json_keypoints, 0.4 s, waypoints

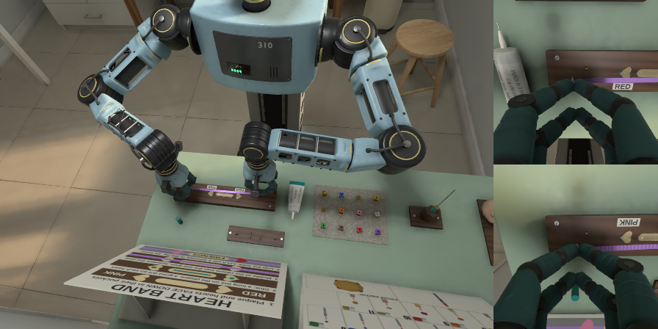R 414 -162 64, 0 0 -100, -10 100 0, 0, tips 18 -4 132, 19 10 132, -19 5 132, -19 -6 132. L 352 62 66, 1 0 -100, 10 -100 0, 0, tips 19 5 132, 19 -10 132, -19 -5 132, -19 6 132. Base. Camera 726 203 862, -46 -22 -86, -26 96 -10
{"right": {"points": [413.4, -161.3, 184.5, 414.5, -171.7, 64.5, 412.6, -151.8, 64.4], "thumb": [18.4, -4.2, 131.7], "index": [18.6, 10.0, 132.1], "middle": [-18.6, 5.1, 131.6], "ring": [-18.6, -5.8, 131.7]}, "left": {"points": [351.1, 62.1, 185.6, 352.7, 52.4, 65.6, 350.7, 72.3, 65.6], "thumb": [18.6, 5.1, 131.7], "index": [18.6, -9.6, 131.8], "middle": [-18.6, -5.4, 131.7], "ring": [-18.6, 5.6, 131.5]}, "base": [0.0, 0.0, 0.000]}

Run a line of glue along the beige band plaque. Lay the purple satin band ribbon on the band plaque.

{"right": {"points": [411.5, -161.8, 176.5, 412.6, -172.4, 56.5, 410.6, -152.1, 56.4], "thumb": [18.5, 5.4, 127.0], "index": [18.6, -6.0, 124.9], "middle": [-18.6, -8.9, 124.2], "ring": [-18.6, 8.3, 124.4]}, "left": {"points": [351.1, 62.0, 175.6, 352.7, 52.4, 55.6, 350.7, 72.3, 55.6], "thumb": [18.6, -5.5, 126.8], "index": [18.6, 6.0, 124.9], "middle": [-18.6, 9.9, 124.3], "ring": [-18.6, -8.6, 124.4]}, "base": [0.5, 0.0, -0.001]}
